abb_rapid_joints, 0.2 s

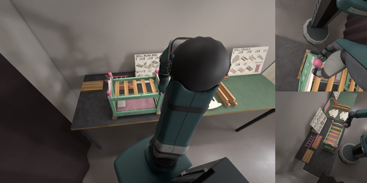R joints 34 5 123 52 -170, 379 -237 342, 43 -42 -80, -58 56 -60, 33, tips 15 23 124, 21 70 125, 4 71 126. Torso joints 727. Base. Camera 9 138 895, 57 -29 -77, -45 -89 0
MoveAbsJ [33.6,4.7,123.3,52.2,-169.5], vmax, fine, tool0;
g_MoveTo 32.9;
Set_thumb [15.3,22.9,124.2];
Set_index [21.3,70.4,125.1];
Set_middle [3.5,71.2,125.8];
Set_torso [727.4];
Set_base [0.0,0.0,0.0];

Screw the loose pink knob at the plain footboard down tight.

MoveAbsJ [33.6,4.7,123.4,51.9,-169.5], vmax, fine, tool0;
g_MoveTo 24.9;
Set_thumb [15.2,26.9,124.2];
Set_index [21.3,68.2,125.1];
Set_middle [4.5,65.2,124.8];
